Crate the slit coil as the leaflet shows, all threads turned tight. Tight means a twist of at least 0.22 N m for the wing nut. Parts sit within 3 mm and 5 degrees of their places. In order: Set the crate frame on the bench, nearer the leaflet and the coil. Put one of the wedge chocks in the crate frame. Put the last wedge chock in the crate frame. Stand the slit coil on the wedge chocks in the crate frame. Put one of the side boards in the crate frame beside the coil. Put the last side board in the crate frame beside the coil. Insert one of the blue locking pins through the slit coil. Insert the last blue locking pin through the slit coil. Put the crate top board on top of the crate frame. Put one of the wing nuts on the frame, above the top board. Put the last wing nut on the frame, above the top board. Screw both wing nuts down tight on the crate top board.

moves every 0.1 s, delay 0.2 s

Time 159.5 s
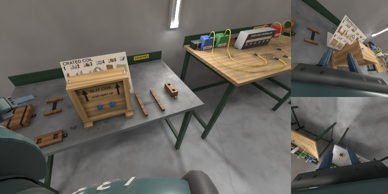C543 R614576303507587548439542433044e634543208 L367602352517547587588453507050e377513268 E519543

L448502488490514518500
L448502488491514518500
L448502488491513518500
L452501489491512516500
L459500491493510514500
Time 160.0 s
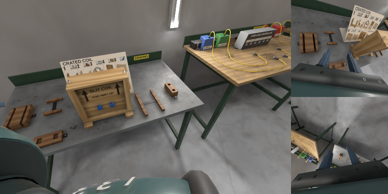C543 R614576303507587548439542433044e634543208 L339603345519567571598485489050e378517276 E519543

L469500494495508511500
L478500496496505508500
L489500498
hold
L500500500500500500500
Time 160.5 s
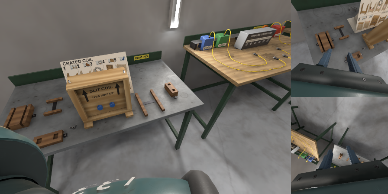C543 R614576303507587548439542433044e634543208 L325603341515577562597500477050e376525279 E519543

hold
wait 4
B499503497
B498506494
B497509491
B496511488
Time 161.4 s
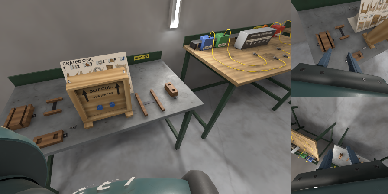C543 R614577303507587548439542433044e633543207 L324603341515577562597500477050e376525279 E519543

B494514485
B493517482
B493520480
L499501500 B492523477
B491525475
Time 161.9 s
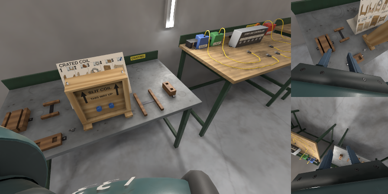C543 R614576304507587548439542433044e632543207 L324603342515577562597500477050e375525280 E519543

B491527472
B490529470
B489531468
B489533466
B488535464
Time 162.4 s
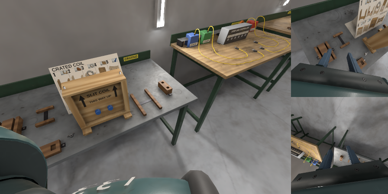C543 R614576303507587548439542433044e631543206 L324603341515577562597500477050e375525280 E519543

B488537462
B487538461
B487539460
B486539460
B486540459
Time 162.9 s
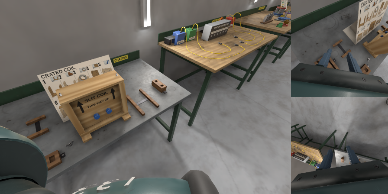C543 R614576303507587548439542433044e631543205 L324603341515577562597500477050e375525280 E519543

B486541458
B487541458
B487541458
B486541458
B486540459
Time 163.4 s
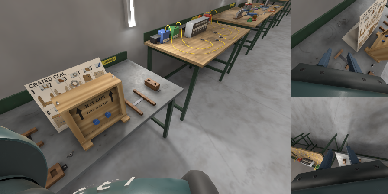C543 R614576303507587549439542433044e631543206 L324603342515577562597500477050e375525281 E519543

B487539460
B487539460
B487538461
B488536463
B488534465
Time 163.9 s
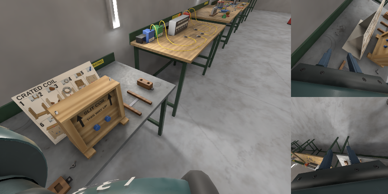C543 R614576303507587548439542433044e631543206 L324603341515577562597500477050e375525280 E519543

B489533466
B489532467
B490529470
B490527473
B491524475
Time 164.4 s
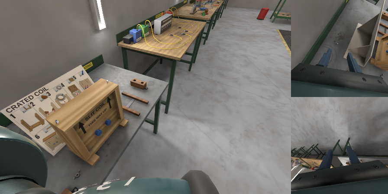C543 R614576303507587548439542433044e632543206 L324603341515577562597500477050e375525280 E519543

B492522477
B493520479
B494517483
B495514486
B496511488
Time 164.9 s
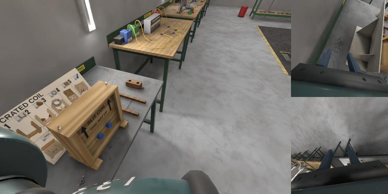C543 R614576303507587548439542433044e633543207 L324603341515577562597500477050e376525279 E519543

B497508491
B498505494
hold
hold
hold
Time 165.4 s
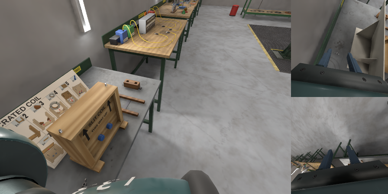C543 R614576303507587548439542433044e634543208 L324603341515577562597500477050e376525279 E519543

R500501500 L500501500
R500504500e500504500 L500504500e500504500
R500509500e500509500 L500509500e500509500
R500514500e500515500 L500514500e500514500
R500519500e500518500 L500519500e500519500
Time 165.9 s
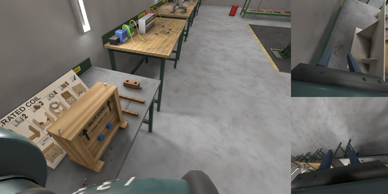C543 R614576304507587548439542433044e634543208 L325603341515577562597500477050e376526279 E519543

R500524500e500522499 L500524500e500524500
R500528500e500524499 L500528500e499527500
R500527500e500524499 L500526500e499526500
R500523500e500523500 L500523500e500523500
R500522500e500523500 L500522500e500522500
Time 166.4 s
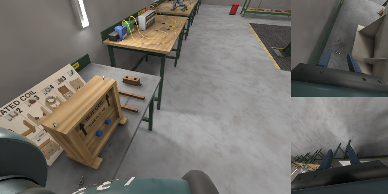C543 R614578303507587548439542433044e634544207 L325605341515577562597500477050e376528279 E519543

R500522500e500522500 L500523500e500522500
R500521500e500520500 L500521500e500521500
R500520500e500521500 L500520500e500521500
R500521500e500523500 L500521500e500522500
R500522500e500523500 L500522500e500522500
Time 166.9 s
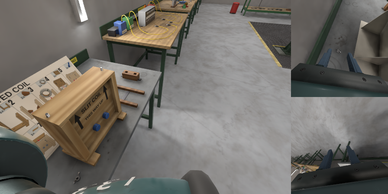C543 R614578303507587548439542433044e634544207 L324605341515577562597500477050e376528279 E519543

R500522500e500521500 L500522500e500521500
R500520500e500519500 L500520500e500520500
R500519500e500520500 L500519500e500520500
R500522500e500522500 L500522500e500522500
R500522500e500523500 L500523500e500522500
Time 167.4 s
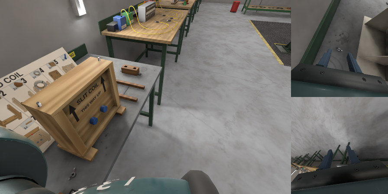C543 R614578303507587548439542433044e634544207 L324605342515577562597500477050e376528279 E519543

R500519500e500520500 L500520500e500519500
R499517500e500518500 L500517500e500517500
R500517500e500517500 L500517500e500517500
R500517500e500516500 L500516500e500517500
R500514500e500518501 L500514500e501515500
